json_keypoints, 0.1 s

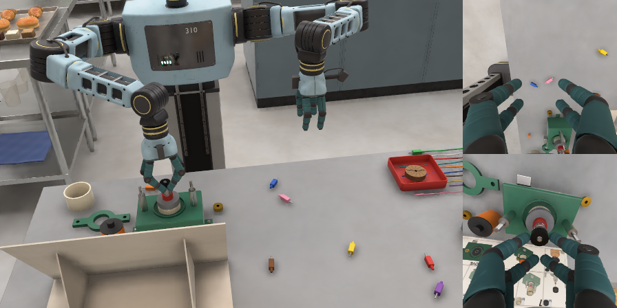R 537 -56 158, 17 3 -98, -19 98 0, 27, tips 19 -22 131, 19 22 132, -19 8 127, -19 -9 127. L 413 326 236, 0 0 -100, 100 0 0, 54, tips 19 35 131, 19 -35 131, -19 -35 131, -19 34 131. Base. Camera 1477 75 885, -82 3 -57, 8 99 -6
{"right": {"points": [516.1, -59.7, 276.5, 541.1, -79.1, 158.3, 532.3, -32.5, 158.4], "thumb": [18.8, -21.8, 131.4], "index": [18.6, 21.8, 131.5], "middle": [-18.6, 8.0, 126.9], "ring": [-18.6, -9.0, 127.3]}, "left": {"points": [413.6, 326.4, 355.9, 450.6, 326.1, 235.8, 376.4, 326.1, 235.9], "thumb": [19.0, 35.3, 131.0], "index": [18.6, -35.0, 130.6], "middle": [-18.6, -34.9, 131.3], "ring": [-18.6, 34.5, 130.7]}, "base": [0.0, 0.0, 0.000]}

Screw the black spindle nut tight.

{"right": {"points": [517.0, -61.5, 276.0, 551.9, -67.3, 157.8, 511.5, -26.4, 157.8], "thumb": [18.9, -27.8, 130.4], "index": [18.6, 25.8, 130.5], "middle": [-18.6, 22.0, 129.9], "ring": [-18.6, -22.0, 130.3]}, "left": {"points": [413.6, 326.1, 355.9, 450.7, 326.0, 235.9, 376.3, 326.1, 235.9], "thumb": [19.0, 34.8, 131.1], "index": [18.6, -35.1, 130.5], "middle": [-18.6, -34.9, 131.4], "ring": [-18.6, 34.6, 130.7]}}
